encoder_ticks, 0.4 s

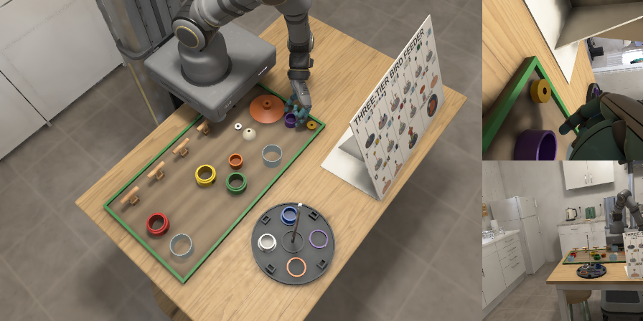R joints -15 43 31 133 -84 68 128, 313 86 47, -18 -47 -86, 93 -36 0, 32, tips 13 9 105, 12 70 106, 5 37 62. Torso joints 558. Base. Camera 667 -472 1001, -35 32 -88, 76 65 -7
1881,2543,2402,3558,1090,2818,3507,32,13,9,105,12,70,106,5,37,62,558,0,0,2048

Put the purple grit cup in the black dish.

1867,2581,2382,3544,1063,2815,3534,32,13,8,105,12,70,106,5,37,62,558,0,0,2048
